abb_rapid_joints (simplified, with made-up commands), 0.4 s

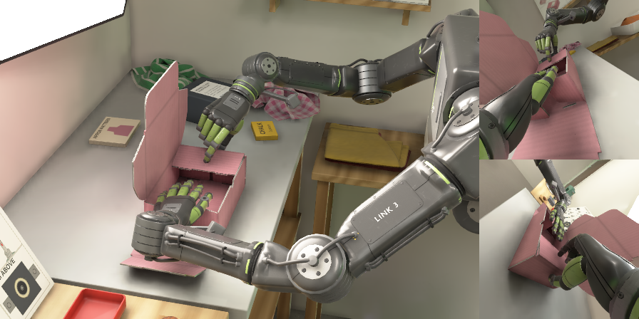R joints 39 38 -37 97 83 -55 -56, 528 -102 76, 36 26 -89, 14 93 33, 29, tips 15 15 124, 14 75 125, 7 44 74, -10 40 66, -22 39 60. L joints 47 27 -44 58 111 -74 -76, 525 93 5, -10 -47 -88, -12 88 -46, 27, tips 51 -105 74, 26 -141 100, 4 -153 102, -18 -145 97, -39 -121 88. Torso joints 382. Base. Camera 232 1291 856, 15 -86 -48, -98 -19 3
T_ROB_R: MoveAbsJ [39.0,37.7,-37.4,96.8,83.2,-55.3,-55.6], v10, fine, tool0;
T_ROB_R: g_MoveTo 29.3;
T_ROB_R: Set_thumb [14.6,15.3,124.0];
T_ROB_R: Set_index [14.5,75.5,125.0];
T_ROB_R: Set_middle [6.6,43.9,73.6];
T_ROB_R: Set_ring [-9.7,40.1,65.8];
T_ROB_R: Set_little [-21.6,38.9,59.5];
T_ROB_L: MoveAbsJ [47.2,26.5,-43.7,58.2,111.2,-73.8,-76.3], v10, fine, tool0;
T_ROB_L: g_MoveTo 27.2;
T_ROB_L: Set_thumb [50.7,-105.1,74.5];
T_ROB_L: Set_index [26.4,-141.3,99.9];
T_ROB_L: Set_middle [4.4,-153.4,101.9];
T_ROB_L: Set_ring [-17.7,-144.6,97.1];
T_ROB_L: Set_little [-39.5,-120.9,87.6];
Set_torso [382.3];
Set_base [0.0,0.0,0.0];

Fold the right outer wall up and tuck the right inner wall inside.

T_ROB_R: MoveAbsJ [55.9,30.7,-54.7,95.1,62.6,-77.0,-45.1], v200, fine, tool0;
T_ROB_R: g_MoveTo 18.2;
T_ROB_R: Set_thumb [15.6,23.4,124.0];
T_ROB_R: Set_index [16.3,69.1,125.0];
T_ROB_R: Set_middle [6.6,43.9,72.0];
T_ROB_R: Set_ring [-9.7,40.0,64.3];
T_ROB_R: Set_little [-20.5,38.9,58.0];
T_ROB_L: MoveAbsJ [47.4,25.9,-43.9,56.8,110.9,-74.3,-76.3], v20, fine, tool0;
T_ROB_L: g_MoveTo 29.0;
T_ROB_L: Set_thumb [50.5,-103.9,76.5];
T_ROB_L: Set_index [26.8,-143.6,96.4];
T_ROB_L: Set_middle [4.8,-153.0,102.1];
T_ROB_L: Set_ring [-17.7,-144.7,97.1];
T_ROB_L: Set_little [-39.5,-123.6,84.7];
Set_base [-0.1,0.0,0.0];
